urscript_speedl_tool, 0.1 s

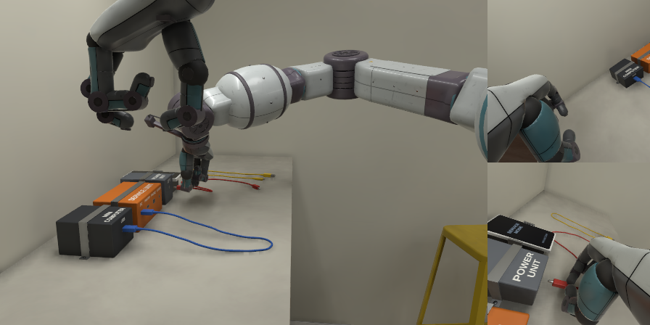R -139 305 1020, -17 98 5, 31 0 95, 0, tips 24 47 133, 28 67 135, 9 55 82. L -106 63 433, 0 100 0, 99 0 -17, 16, tips 24 -32 133, 25 -84 135, 9 -54 93. Base. Camera 337, 0 22 98, 100 0 0

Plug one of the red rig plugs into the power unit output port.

speedl(in_tool([0.012, -0.003, 0.002, -0.01, -0.02, 0.04]), a=5) # right
rq_move(255) # right
set_thumb([0.000, 0.000, 0.000]) # right
set_index([0.000, 0.000, 0.000]) # right
set_middle([0.000, 0.000, 0.000]) # right
speedl(in_tool([0.000, 0.000, 0.000, 0.00, 0.00, 0.00]), a=5) # left
rq_move(219) # left
set_thumb([0.000, 0.000, 0.000]) # left
set_index([0.000, 0.000, 0.000]) # left
set_middle([0.000, 0.000, 0.000]) # left
set_base([0.000, 0.000, 0.00])
